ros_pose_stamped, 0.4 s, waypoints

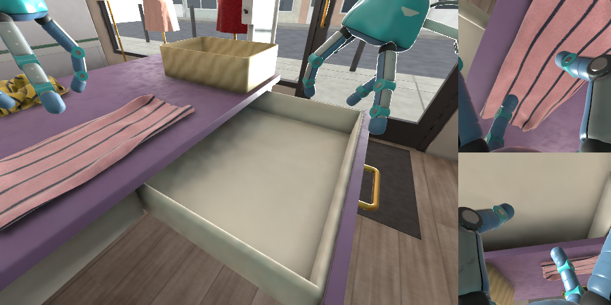R 399 -249 911, 17 21 -96, 16 96 23, 58, tips 0 -36 123, 96 0 108, 0 36 123, -96 0 108. L 460 142 932, 1 1 -100, -50 86 0, 58, tips 0 36 123, 96 0 108, 0 -36 123, -96 0 109. Base. Head -15 38. Camera 160 -23 1025, 76 -20 -62, -26 -97 0
right_pose: {position: {x: 0.3993, y: -0.2491, z: 0.9114}, orientation: {x: 0.089, y: 0.987, z: 0.112, w: 0.078}}
right_gripper: {position: 0.0583}
right_thumb: {thumb_x: 0.0000, thumb_y: -0.0358, thumb_z: 0.1232}
right_index: {index_x: 0.0962, index_y: 0.0000, index_z: 0.1084}
right_middle: {middle_x: 0.0000, middle_y: 0.0359, middle_z: 0.1230}
right_ring: {ring_x: -0.0965, ring_y: 0.0000, ring_z: 0.1084}
left_pose: {position: {x: 0.4603, y: 0.1423, z: 0.9323}, orientation: {x: -0.261, y: 0.965, z: 0.002, w: 0.006}}
left_gripper: {position: 0.0583}
left_thumb: {thumb_x: 0.0000, thumb_y: 0.0358, thumb_z: 0.1231}
left_index: {index_x: 0.0965, index_y: 0.0000, index_z: 0.1084}
left_middle: {middle_x: 0.0000, middle_y: -0.0359, middle_z: 0.1232}
left_ring: {ring_x: -0.0959, ring_y: 0.0000, ring_z: 0.1087}
base: {forward: 0.0000, left: 0.0000, turn_left: 0.000}
head: {pan: -0.262, tilt: 0.662}

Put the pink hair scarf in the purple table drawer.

right_pose: {position: {x: 0.4368, y: -0.1722, z: 0.9270}, orientation: {x: -0.014, y: 0.998, z: 0.048, w: 0.045}}
right_gripper: {position: 0.0580}
right_thumb: {thumb_x: 0.0000, thumb_y: -0.0359, thumb_z: 0.1232}
right_index: {index_x: 0.0962, index_y: 0.0000, index_z: 0.1088}
right_middle: {middle_x: 0.0000, middle_y: 0.0359, middle_z: 0.1229}
right_ring: {ring_x: -0.0967, ring_y: 0.0000, ring_z: 0.1081}
left_pose: {position: {x: 0.4667, y: 0.1438, z: 0.9304}, orientation: {x: -0.261, y: 0.965, z: 0.001, w: 0.005}}
left_gripper: {position: 0.0586}
left_thumb: {thumb_x: 0.0000, thumb_y: 0.0362, thumb_z: 0.1232}
left_index: {index_x: 0.0960, index_y: 0.0000, index_z: 0.1084}
left_middle: {middle_x: 0.0000, middle_y: -0.0365, middle_z: 0.1233}
left_ring: {ring_x: -0.0951, ring_y: 0.0000, ring_z: 0.1089}
